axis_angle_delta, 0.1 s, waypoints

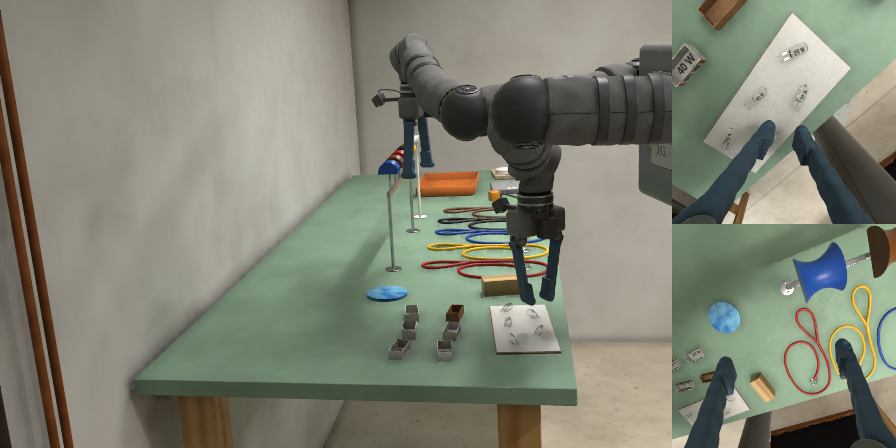R 455 -518 252, 0 0 -100, -44 -90 0, 124. L 306 -110 67, 0 1 -100, -95 -31 0, 24. Camera 713 1288 562, -3 -97 -23, -100 5 -8

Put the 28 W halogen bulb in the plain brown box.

right position: 0.0 0.0 0.0; rotation: 0.95 -0.29 0.15 0.1
left position: -0.6 -2.1 -1.8; rotation: -0.03 -0.02 -1.00 11.3
